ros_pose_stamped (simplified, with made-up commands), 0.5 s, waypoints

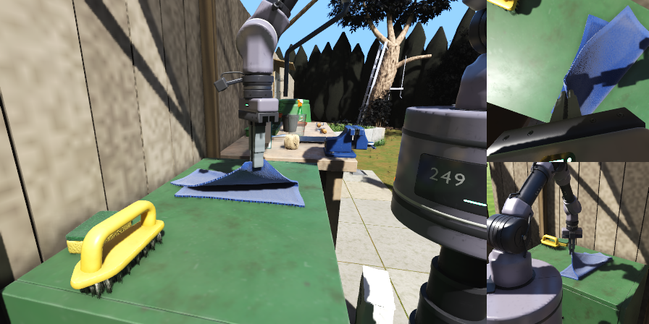R 406 -305 100, 0 -1 -100, -16 -99 1, 4. Camera 727 157 251, -51 -82 -26, -85 53 -1
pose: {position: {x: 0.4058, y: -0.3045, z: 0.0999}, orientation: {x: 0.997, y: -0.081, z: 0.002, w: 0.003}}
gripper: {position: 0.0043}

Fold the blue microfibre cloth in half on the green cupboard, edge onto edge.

pose: {position: {x: 0.3671, y: -0.2697, z: 0.0968}, orientation: {x: 1.000, y: 0.008, z: -0.001, w: -0.001}}
gripper: {position: 0.0000}
